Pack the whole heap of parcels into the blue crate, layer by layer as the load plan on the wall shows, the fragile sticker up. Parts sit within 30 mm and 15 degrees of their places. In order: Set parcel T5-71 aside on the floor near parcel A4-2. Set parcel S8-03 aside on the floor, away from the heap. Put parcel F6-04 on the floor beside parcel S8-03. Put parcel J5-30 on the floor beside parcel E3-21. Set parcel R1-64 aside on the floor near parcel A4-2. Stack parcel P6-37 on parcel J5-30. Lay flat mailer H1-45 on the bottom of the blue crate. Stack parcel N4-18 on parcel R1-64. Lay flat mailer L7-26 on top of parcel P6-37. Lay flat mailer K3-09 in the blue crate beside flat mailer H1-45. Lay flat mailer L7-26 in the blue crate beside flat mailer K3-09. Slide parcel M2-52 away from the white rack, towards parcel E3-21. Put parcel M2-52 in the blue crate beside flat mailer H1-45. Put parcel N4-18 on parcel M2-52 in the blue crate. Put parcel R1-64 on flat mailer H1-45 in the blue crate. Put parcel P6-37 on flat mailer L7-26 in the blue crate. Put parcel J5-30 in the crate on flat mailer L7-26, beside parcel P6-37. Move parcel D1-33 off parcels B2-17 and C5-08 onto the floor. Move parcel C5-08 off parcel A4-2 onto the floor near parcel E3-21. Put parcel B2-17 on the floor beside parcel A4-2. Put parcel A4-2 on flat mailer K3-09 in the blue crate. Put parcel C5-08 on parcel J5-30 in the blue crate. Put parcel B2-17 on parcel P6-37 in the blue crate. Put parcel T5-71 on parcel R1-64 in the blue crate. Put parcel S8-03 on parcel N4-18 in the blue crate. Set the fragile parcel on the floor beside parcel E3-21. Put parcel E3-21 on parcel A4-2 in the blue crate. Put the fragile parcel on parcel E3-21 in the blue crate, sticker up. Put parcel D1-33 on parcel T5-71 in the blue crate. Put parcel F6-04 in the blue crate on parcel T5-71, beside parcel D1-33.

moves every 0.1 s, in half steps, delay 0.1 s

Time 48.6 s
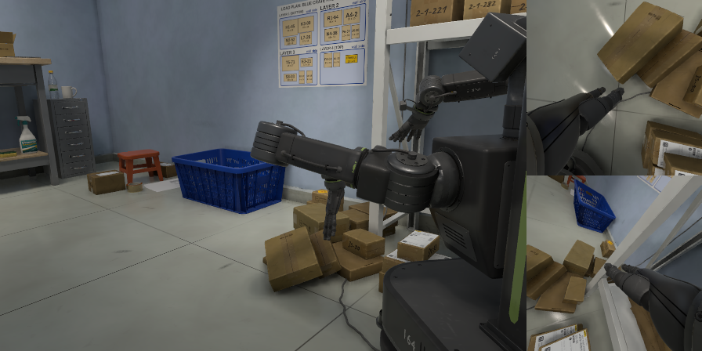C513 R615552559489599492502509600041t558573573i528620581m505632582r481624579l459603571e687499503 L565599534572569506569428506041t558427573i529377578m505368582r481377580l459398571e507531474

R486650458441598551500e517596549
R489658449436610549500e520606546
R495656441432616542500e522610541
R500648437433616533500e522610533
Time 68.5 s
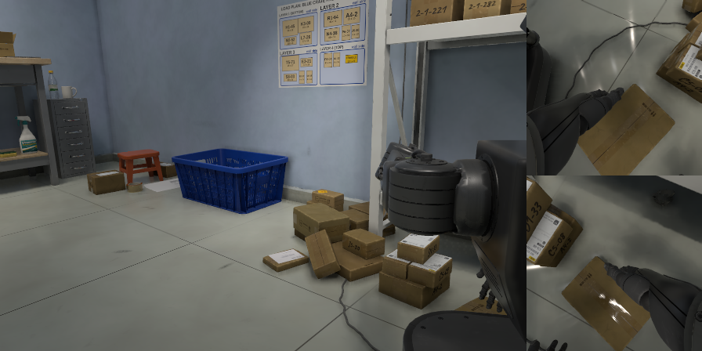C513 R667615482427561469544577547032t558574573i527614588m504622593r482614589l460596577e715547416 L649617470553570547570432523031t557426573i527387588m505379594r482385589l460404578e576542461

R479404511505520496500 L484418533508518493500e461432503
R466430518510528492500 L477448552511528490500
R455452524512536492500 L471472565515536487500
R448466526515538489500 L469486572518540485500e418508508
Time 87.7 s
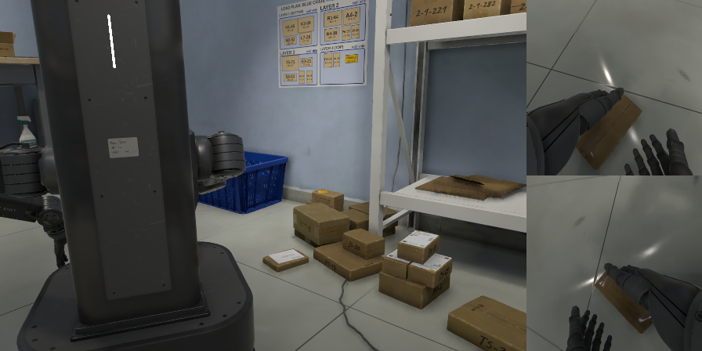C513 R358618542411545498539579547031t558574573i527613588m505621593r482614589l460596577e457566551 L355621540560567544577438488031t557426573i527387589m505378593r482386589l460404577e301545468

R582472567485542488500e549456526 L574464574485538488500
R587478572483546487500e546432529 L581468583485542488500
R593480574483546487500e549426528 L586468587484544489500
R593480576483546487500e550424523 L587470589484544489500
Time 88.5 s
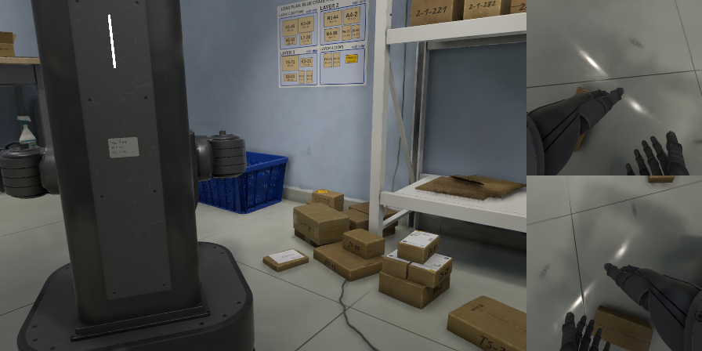C513 R383610563423558526562577512031t558574573i527613588m505621593r482614589l460596577e472549558 L378611562577563504562426472031t557426573i527387589m505378593r482386589l460404577e315539498

R534492526494514496500e520488502 L534488531
R517496513e511496501
hold
hold
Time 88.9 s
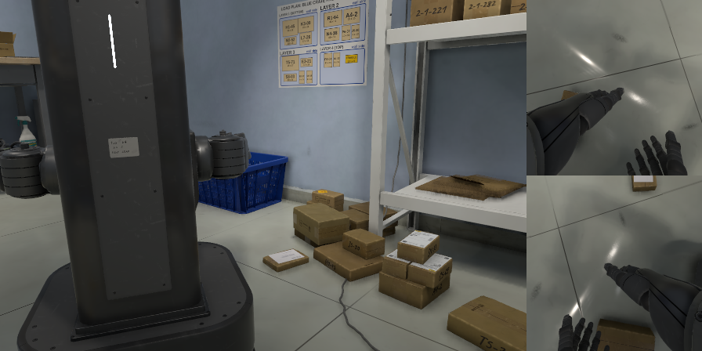C513 R391609569428562531565576501031t558574573i527613588m505621593r482614589l460596577e477546558 L385609568579561493557424469031t557426573i527387589m505378593r482386589l460404577e321539506

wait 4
R499498498
L497500499
hold
hold
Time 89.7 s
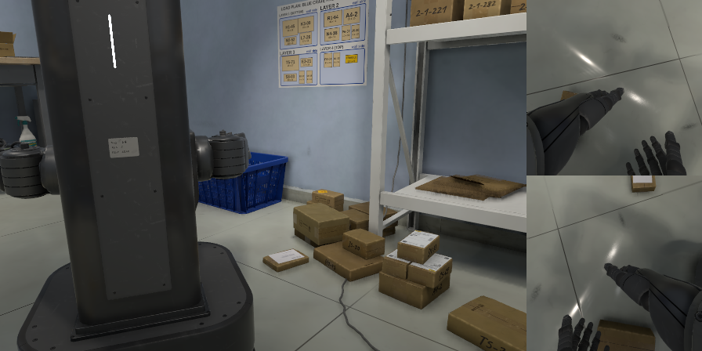C513 R391609569428562532565576501031t558574573i527613588m505621593r482614589l460596577e477546558 L385609568579561493557424469031t557426573i527387589m505378593r482386589l460404577e321539506

hold
L502498499
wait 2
B502498494
B505495484
R500500500 B509492472
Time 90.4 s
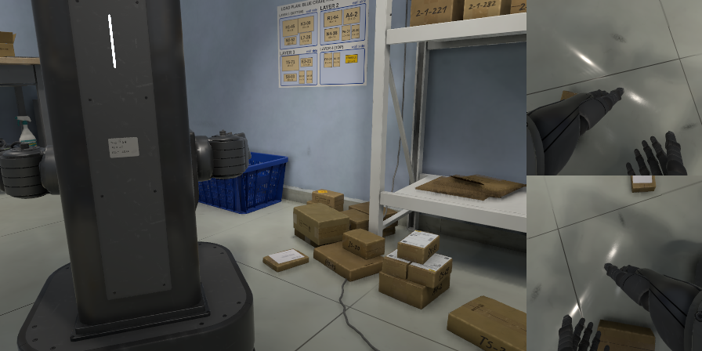C513 R391609569428562532565576501031t558574573i527613588m505621593r482614589l460596577e477546558 L386609568579561493556424468031t557426573i527387589m505378593r482386589l460404577e322539506

B513489461
B517485450
B520482441
B522480433
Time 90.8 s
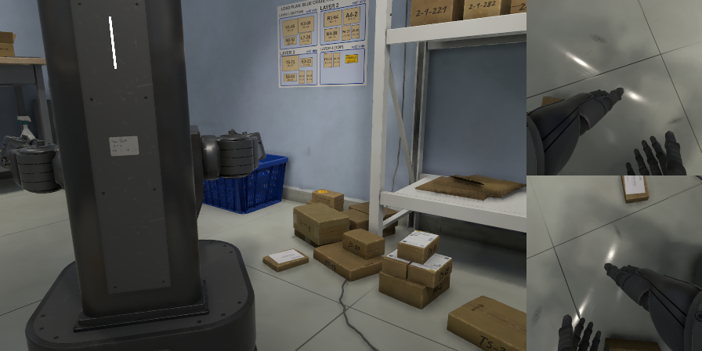C513 R407609579432562539565576494031t558574573i527613588m505621593r482614589l460596577e491546559 L402609579578561485553424463031t557426573i527387589m505378593r482386589l460404577e331539524

B523478427
B525476422
B526475420
B526475418
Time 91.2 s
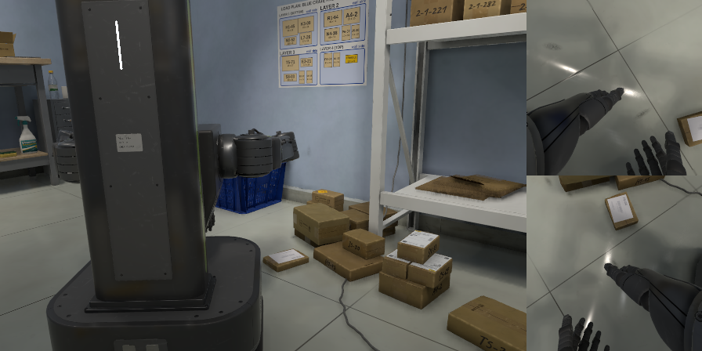C513 R441609593442562553562576480031t558574573i527613588m505621593r482614589l460596577e519546556 L435609594573561469544424453031t557426573i527387589m505378593r482386589l460404577e355539555

B526475419
B525476421
B524477425
B522479431
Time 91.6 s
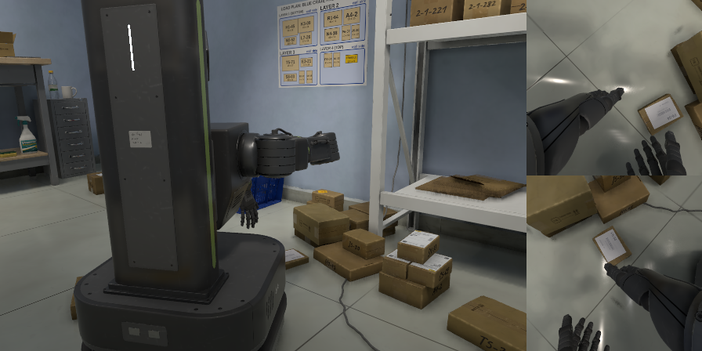C513 R482609600455562565556576466031t558574573i527613588m505621593r482614589l460596577e549546545 L476609602563561453532424444031t557426573i527387589m505378593r482386589l460404577e389539583

B520481439
B517484448
B514488457
B511491468
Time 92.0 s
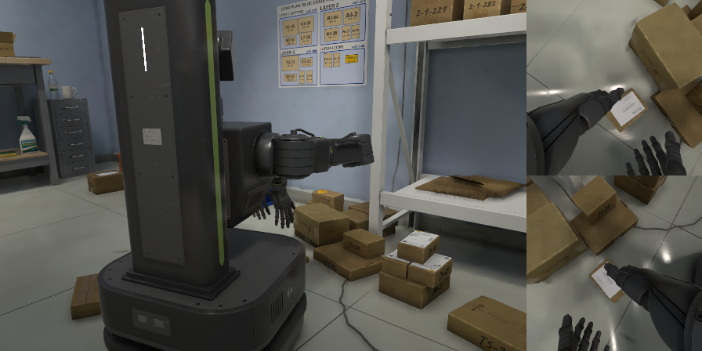C513 R514609598468562572549576457031t558574573i527613588m505621593r482614589l460596577e570546532 L509609601554561442521424439031t557426573i527387589m505378593r482386589l460404577e420539598

B507494480
hold
hold
hold
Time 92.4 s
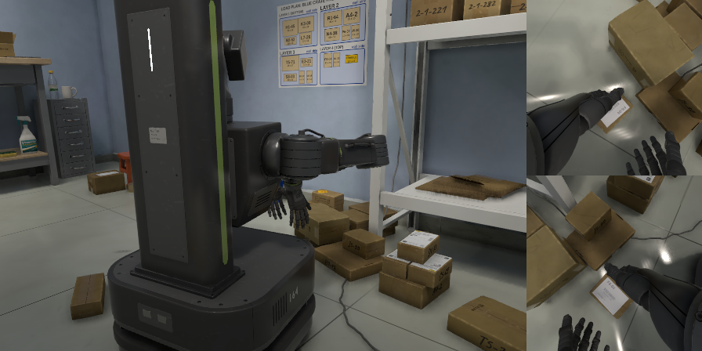C513 R525609596473562574546576454031t558574573i527613588m505621593r482614589l460596577e577546527 L521609600550561439517424437031t557426573i527387589m505378593r482386589l460404577e432539603

R494522508501498502500 L496522512 B500500499
R487546517503498501500 L491546524497498499500
R485570518503498503500 L491568528
R485582511505498503500 L494582525497496497500
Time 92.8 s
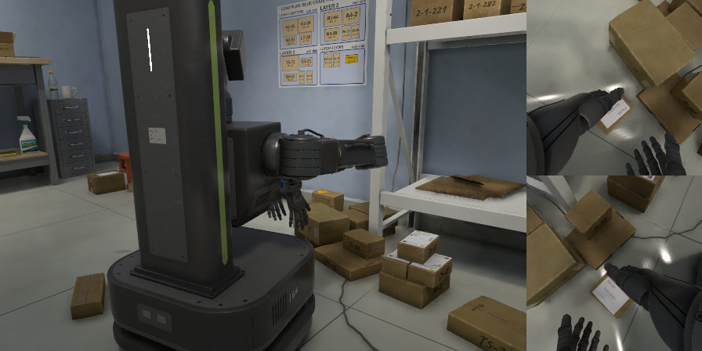C513 R525611597472561574546576454031t558574573i527613588m505621593r482614589l460596577e576548528 L520612601550561438517424438031t557426573i527387589m505378593r482386589l460404577e432541602

R491596505 L497594516
R496604501 L499604509
R498592501 L499594503
R497570499 L498572501
